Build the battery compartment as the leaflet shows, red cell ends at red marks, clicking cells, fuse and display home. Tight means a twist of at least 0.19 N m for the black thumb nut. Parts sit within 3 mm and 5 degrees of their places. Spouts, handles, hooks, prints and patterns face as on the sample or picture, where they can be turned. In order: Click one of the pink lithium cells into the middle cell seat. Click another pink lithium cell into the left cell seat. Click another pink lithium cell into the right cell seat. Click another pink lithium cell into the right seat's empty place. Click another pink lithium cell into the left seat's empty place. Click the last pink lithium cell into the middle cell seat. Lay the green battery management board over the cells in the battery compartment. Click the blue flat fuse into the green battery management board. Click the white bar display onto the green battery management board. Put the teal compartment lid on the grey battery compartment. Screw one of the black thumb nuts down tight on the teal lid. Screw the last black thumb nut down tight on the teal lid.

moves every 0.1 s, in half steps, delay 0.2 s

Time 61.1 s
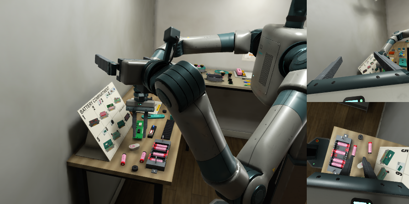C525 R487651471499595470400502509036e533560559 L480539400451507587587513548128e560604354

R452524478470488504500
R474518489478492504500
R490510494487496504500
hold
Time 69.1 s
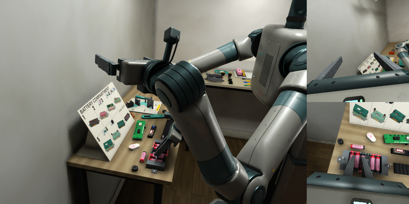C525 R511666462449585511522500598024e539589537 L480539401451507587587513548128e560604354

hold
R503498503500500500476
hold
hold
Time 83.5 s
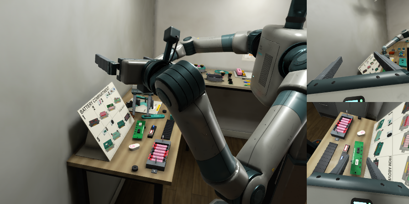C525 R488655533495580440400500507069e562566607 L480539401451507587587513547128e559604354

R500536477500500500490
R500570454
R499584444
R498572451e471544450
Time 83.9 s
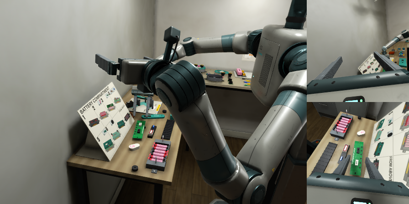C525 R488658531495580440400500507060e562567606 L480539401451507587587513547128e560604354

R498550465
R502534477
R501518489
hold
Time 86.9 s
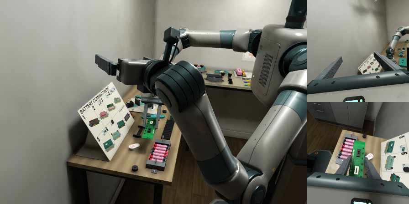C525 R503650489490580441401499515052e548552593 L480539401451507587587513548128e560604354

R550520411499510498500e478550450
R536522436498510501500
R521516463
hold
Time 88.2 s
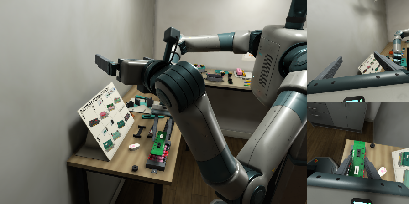C525 R514655468487580441402500522052e541560580 L480539400451507587587513548128e559604354

R502542501
R502548501e499530484
R502546501
R504536501
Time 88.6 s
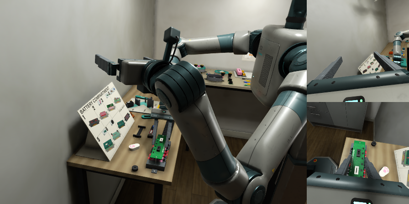C525 R514661468487580441402500522052e542565579 L480539401451507587587513548128e559604354

hold
R503508503
hold
hold
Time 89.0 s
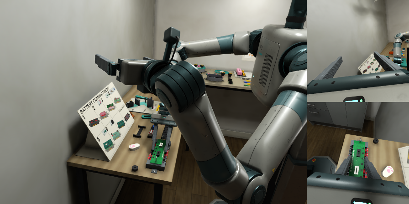C525 R514667468487580441402500522052e542569578 L480539400451507587587513548128e560604354

hold
R502500501500500500510
hold
hold
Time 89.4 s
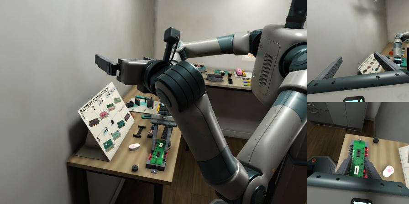C525 R514668468487580441402500522052e542569578 L480539400451507587587513548128e560604354

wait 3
R504460501
R503424503500502500500e496450516
R502408516502516499500e507458533
R500422531501530498475e522484550
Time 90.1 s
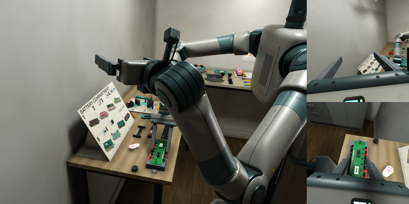C525 R514665468487580441402500522062e542569578 L480539401451507587587513548128e560604354

R500444550501542498500e538518560
R497460563501548498500e545530562
R495470570501550498500e549536561
R494476574501552498500e546532553
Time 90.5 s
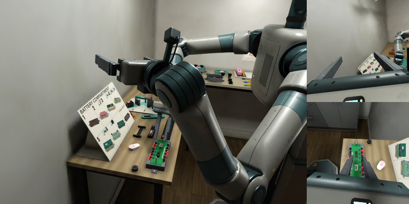C525 R514653473478581445407501537037e545565585 L480539400451507587587513547128e560604354

R497482576501552498500e545532548
R499486577501550498500e541526542
R499488577501550498500e538522539
R500490579501550498500
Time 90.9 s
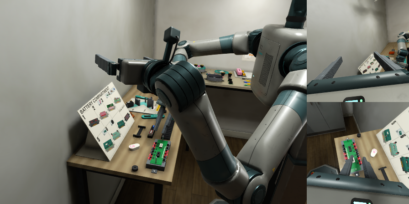C525 R513650485465582454422502562037e553570595 L480539401451507587587513547128e560604354

R498492580501550498500
R500496581503550497500
R500500581503550497500e527516521
R500502581503550497500e524514518
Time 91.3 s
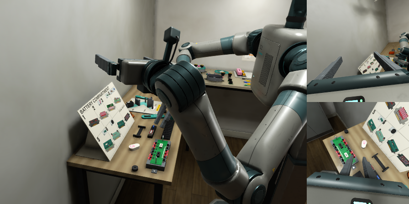C525 R513648497455583466442503582037e559574601 L480539401451507587587513547128e560604354

R502504580501550498500e526516518
R504506580501552498500e523518514
R504510580504552499500e520520511
R505514577503550497500e516520506
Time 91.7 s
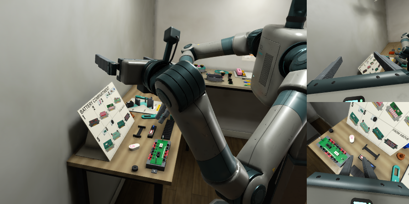C525 R513649510449584480467503594037e564577605 L480539401451507587587513547128e560604354

R504520572503550497500e513522501
R504524565503550497500e507524494
R504526551503550497500
R504524534501548498500
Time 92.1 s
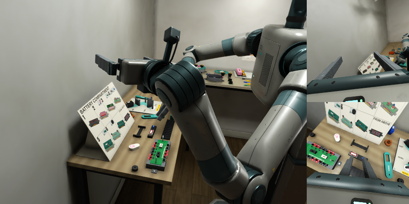C525 R513652523447585496495502600037e568580607 L480539401451507587587513547128e560604354

R503516518502534499500
hold
hold
hold
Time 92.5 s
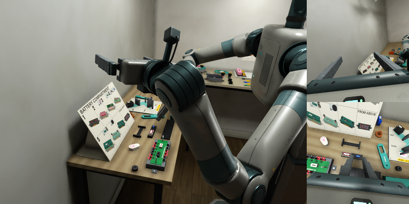C525 R513655528449586510519501598037e567585604 L480539401451507587587513548128e560604354

R502498501500502500500
hold
R502498501
hold
R495516504500500500494
R479546506500498500500
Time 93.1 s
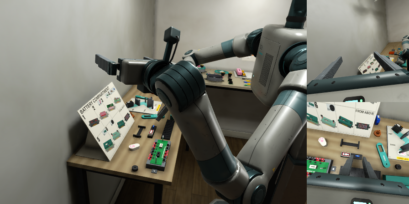C525 R513655528450586511522500598037e567586603 L480539401451507587587513548128e560604354

R467566509
R465570510e501520487
R471558508
R481542505
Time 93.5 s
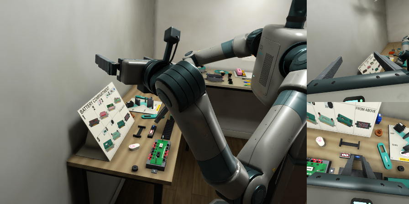C525 R510661529450586511521500598031e567588602 L480539401451507587587513548128e560604354

R488524503
R496512501
hold
hold
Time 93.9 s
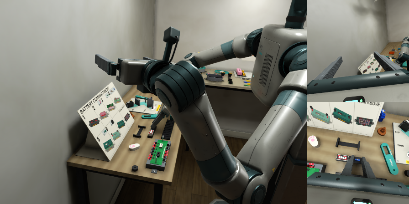C525 R506669530450586511521500598031e567590600 L480539401451507587587513548128e560604354

hold
hold
hold
R500498500
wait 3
R502498501500500500469
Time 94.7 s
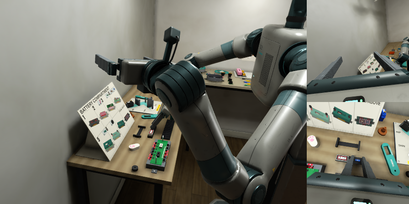C525 R506670530450586511521500598031e567591600 L480539401451507587587513548128e560604354

hold
hold
hold
hold
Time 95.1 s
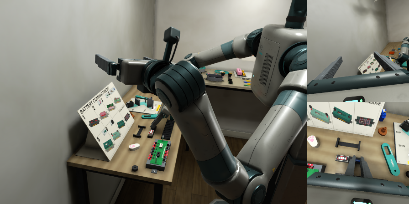C525 R506670530450586511521500598019e567591600 L480539401451507587587513548128e560604354

hold
R502458501
R503416497
R507386475e468452497
R512382449e451456474
R518396416e434472442
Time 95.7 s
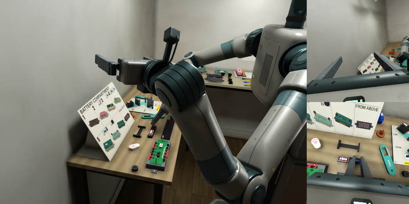C525 R506663529449586511521500598019e567589601 L480539401451507587587513547128e560604354

R521416390e425492413
R527438374e423506389
R528456363500502500500e416498374
R530476358e411474361
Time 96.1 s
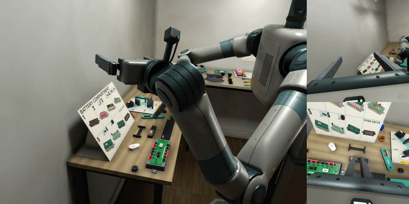C525 R508647516450586511521500598019e558583594 L480539401451507587587513548128e560604354

R530494358e410452353
R528516371e427456361
R523534390e455488378
R517546422e480514416
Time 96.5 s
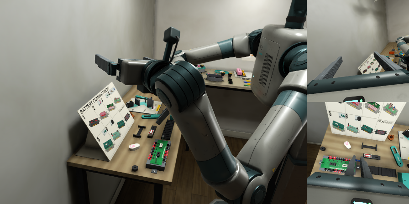C525 R512643493449586511522500598019e544581573 L480539401451507587587513548128e560604354

R512548453
R508536477
hold
hold
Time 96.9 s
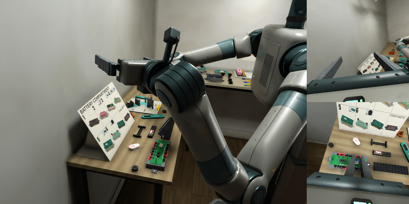C525 R515650480450586511522500598019e538580556 L480539400451507587587513548128e560604354

hold
hold
hold
R502530501
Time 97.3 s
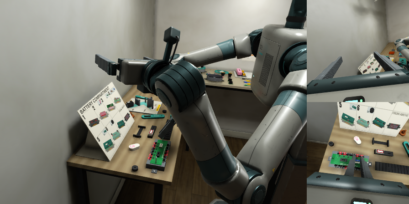C525 R515652479450586511521500598019e538582555 L480539401451507587587513548128e560604354

R501558502
R502568501
R502558501
R502542501
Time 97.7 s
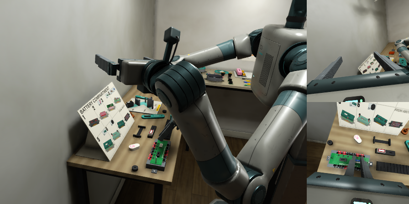C525 R515658479450586511522500598019e539584555 L480539401451507587587513548128e560604354

R503532503
R505528503
hold
hold
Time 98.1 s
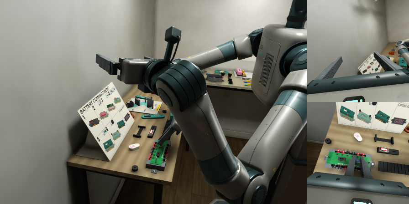C525 R515662479448585511522501598019e541589554 L481539401451507587587513547128e560604354

hold
hold
hold
R502522501
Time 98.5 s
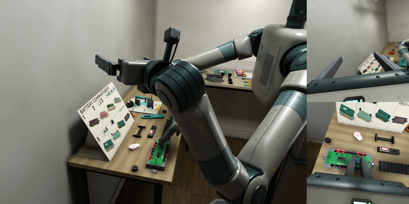C525 R515663479449585511522500598019e541589554 L480539401451507587587513547128e560604354

R502528501e501506498
R502536501
R502540501
R502542501
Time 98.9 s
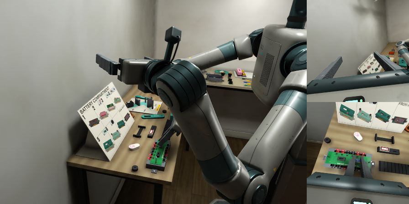C525 R515663479448585511522500598019e541589554 L480539401451507587587513547128e560604354

hold
hold
R502532501
R502522501
R502512501
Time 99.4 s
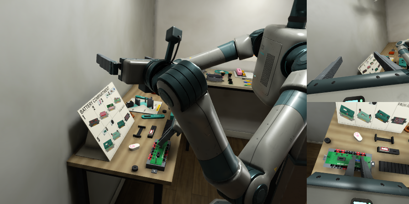C525 R515663479447584512522500598019e541589553 L481539401451507587587513547128e559604354

R502504501499498496510
R502502501
R501498502
hold
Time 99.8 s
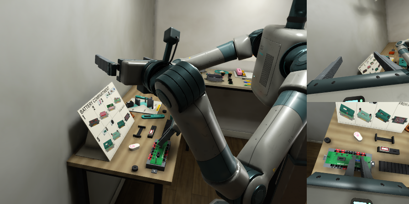C525 R515664479449585511522500598027e541589554 L480539401451507587587513548128e559604354

hold
hold
hold
hold
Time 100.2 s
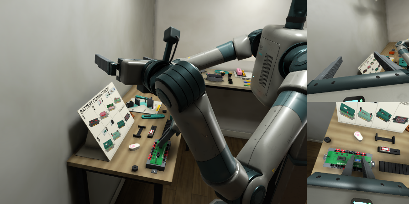C525 R515664479449585511521500598029e541589554 L480539400451507587587513548128e559604354

hold
hold
R502472501
R502446508
R497428540e491452540
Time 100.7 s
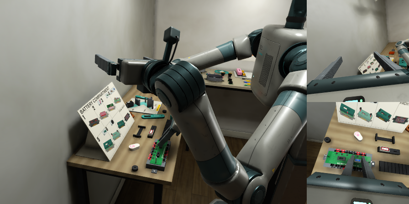C525 R515664479449585511521500598029e541589554 L480539400451507587587513548128e559604354

R491432579500502500535e499444577
R485448615e513442611
R483470632e530454627
R484490633
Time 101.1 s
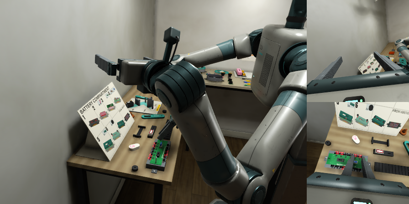C525 R514654484449585511521500598031e540583560 L480539400451507587587513547128e560604354

R487508622
R490520596
R494528568
R496522538
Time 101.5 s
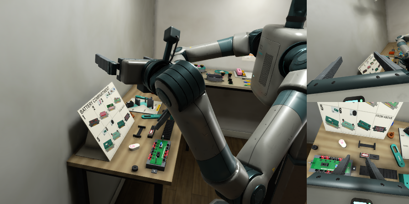C525 R511652504449585511522501598064e546577580 L480539401451507587587513547128e560604354

R499514519
hold
hold
hold
